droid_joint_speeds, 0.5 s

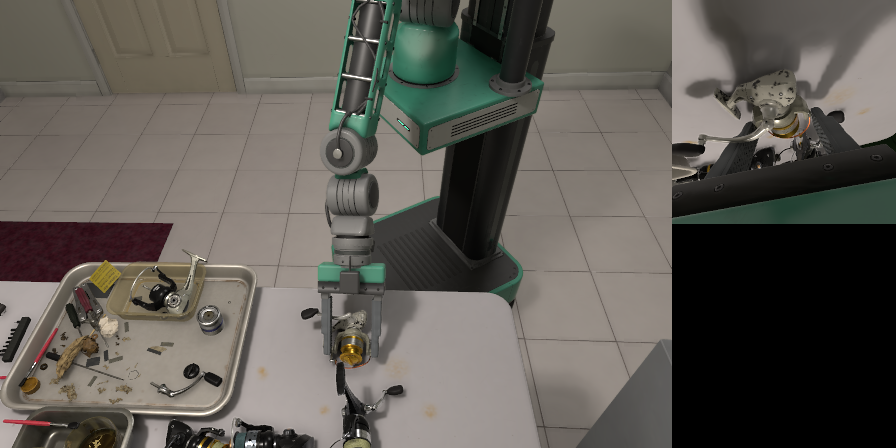R joints -39 43 20 90 -14 -14 -15, 498 462 30, 35 59 -73, -84 54 3, 69. Torso joints 529. Camera 679 859 778, -28 -64 -71, -89 45 -6

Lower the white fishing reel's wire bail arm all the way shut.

[-0.01, -0.04, -0.01, 0.02, 0.02, 0.06, 0.01, 0.24, 0.000]
